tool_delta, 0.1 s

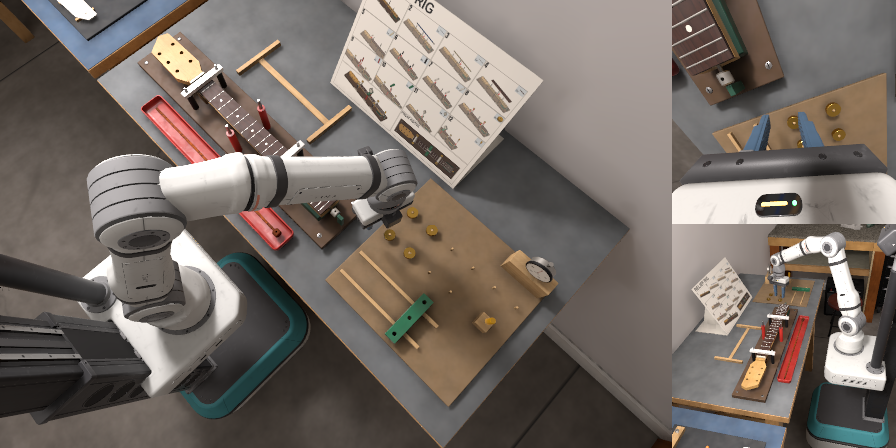R 77 827 277, -1 100 1, 88 0 48, 40. Camera 891, -2 95 31, 100 2 0

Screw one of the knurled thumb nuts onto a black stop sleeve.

R472515519500499480500
